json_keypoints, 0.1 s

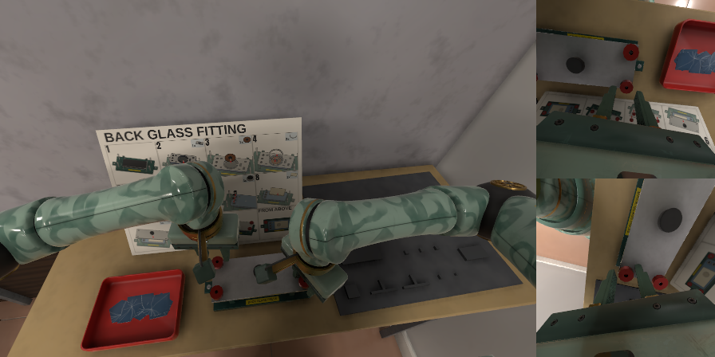R 293 -101 66, -1 -1 -100, 88 48 -1, 33. L 358 74 91, -1 0 -100, 12 99 0, 32. Base. Head -7 49. Camera 153 -9 548, 66 -8 -75, -12 -99 0
{"right": {"points": [293.9, -99.9, 186.2, 269.6, -113.4, 66.5, 316.0, -87.9, 65.9]}, "left": {"points": [358.9, 73.6, 211.5, 360.8, 99.9, 91.5, 354.8, 47.9, 91.4]}, "base": [0.0, 0.0, 0.000], "head": [-0.119, 0.849]}

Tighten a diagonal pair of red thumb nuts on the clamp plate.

{"right": {"points": [293.4, -99.8, 186.8, 269.1, -113.5, 67.2, 315.3, -87.6, 66.5]}, "left": {"points": [358.8, 74.2, 211.4, 360.7, 100.2, 91.4, 354.6, 48.2, 91.4]}, "base": [0.1, 0.0, 0.000]}
